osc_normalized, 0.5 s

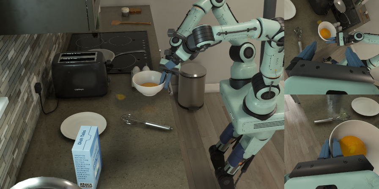R 409 84 100, 37 68 -64, 92 -37 14, 14. L 373 209 307, 31 -68 -67, -61 -68 40, 94. Camera 556 1459 924, -3 -85 -53, -100 5 -2

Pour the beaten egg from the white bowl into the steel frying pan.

[0.002, 0.001, 0.061, 0.000, 0.000, 0.000, 1.00, 0.000, 0.000, 0.000, 0.000, 0.000, 0.000, -1.00]
